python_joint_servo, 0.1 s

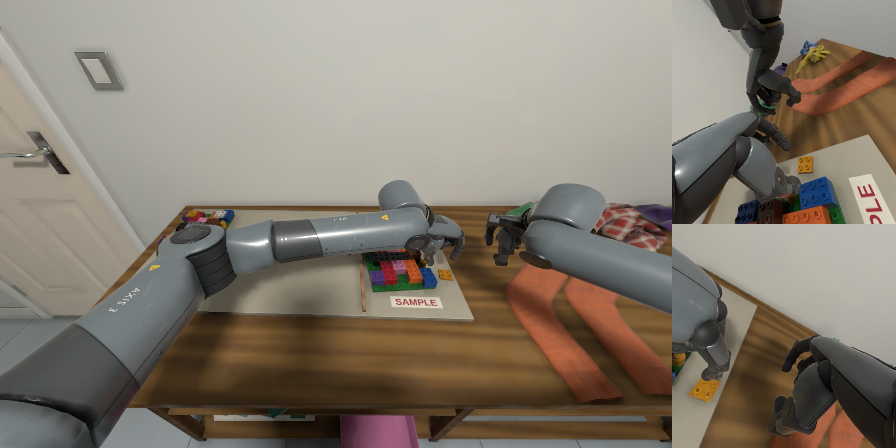R joints 33 94 -38 123 57 -64 68, 567 -359 101, 0 0 -100, 96 -29 0, 21, tips 17 20 107, 26 72 109, 6 44 75, -13 40 66. L joints 78 20 -69 87 68 -45 15, 558 -233 90, 7 -17 -98, -35 92 -18, 24, tips 17 -19 124, 26 -74 126, 6 -44 75, -13 -40 66. Torso joints 537. Base. Head 3 38. Camera 137 4 506, 79 4 -61, 5 -100 0
right.servo_j([0.585, 1.635, -0.668, 2.151, 0.993, -1.116, 1.186])
right.gripper.move(0.021)
right.move_thumb(0.017, 0.020, 0.107)
right.move_index(0.026, 0.072, 0.109)
right.move_middle(0.006, 0.044, 0.075)
right.move_ring(-0.013, 0.040, 0.066)
left.servo_j([1.361, 0.354, -1.211, 1.516, 1.187, -0.794, 0.264])
left.gripper.move(0.024)
left.move_thumb(0.017, -0.019, 0.124)
left.move_index(0.026, -0.074, 0.126)
left.move_middle(0.006, -0.044, 0.075)
left.move_ring(-0.013, -0.040, 0.066)
torso.move(0.537)
base.move(0.000, 0.000, 0.000)
head.move(0.050, 0.656)

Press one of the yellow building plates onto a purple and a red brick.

right.move_index(0.026, 0.073, 0.109)
left.gripper.move(0.057)
left.move_thumb(0.017, 0.006, 0.124)
left.move_index(0.029, -0.102, 0.125)
left.move_middle(0.006, -0.043, 0.074)
